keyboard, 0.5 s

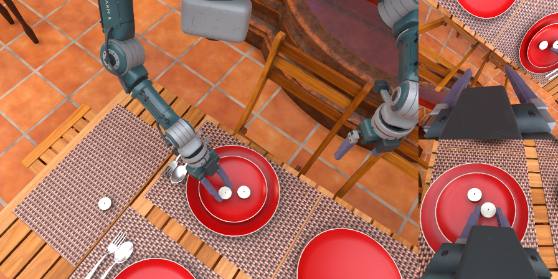R 39 873 252, 47 79 -39, -64 0 -77, 36. L 344 695 291, 0 100 0, -100 0 -10, 80. Camera 1636, 0 91 42, 100 0 0

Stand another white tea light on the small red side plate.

R> f6 z12
